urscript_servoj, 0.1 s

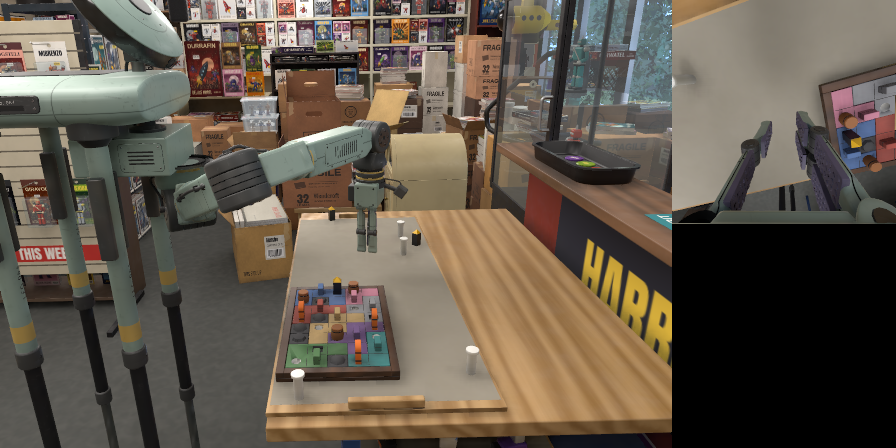R joints 65 110 -78 115 -67 92 69, 643 -23 105, -1 -1 -100, -29 -96 1, 30. Torso joints 618. Base. Camera 564 -1132 550, 0 94 -34, 100 -1 -2
servoj([1.1259, 1.9257, -1.3679, 2.0053, -1.1627, 1.6077, 1.2106])
rq_move(191)
set_torso([0.618])
set_base([0.000, 0.000, 0.0000])

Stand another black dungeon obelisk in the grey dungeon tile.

servoj([0.9092, 1.9134, -1.4183, 1.8671, -1.2004, 1.6092, 1.4402])
set_torso([0.619])
set_base([0.000, 0.000, -0.0002])
